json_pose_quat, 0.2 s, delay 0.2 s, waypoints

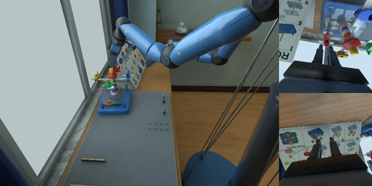R 647 -237 968, 68 33 -66, -44 90 0, 30. L 718 79 1095, 34 15 -93, -39 92 0, 20. Base. Camera 132 819 1502, 41 -73 -55, -88 -47 -4
{"right": {"position": [0.647, -0.237, 0.968], "rotation": [0.403, -0.208, 0.886, 0.094], "gripper": 0.030}, "left": {"position": [0.718, 0.079, 1.095], "rotation": [0.186, -0.193, 0.963, 0.038], "gripper": 0.020}, "base": [0.000, 0.000, 0.000]}

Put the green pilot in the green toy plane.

{"left": {"position": [0.710, 0.079, 1.112], "rotation": [0.188, -0.186, 0.964, 0.036]}}
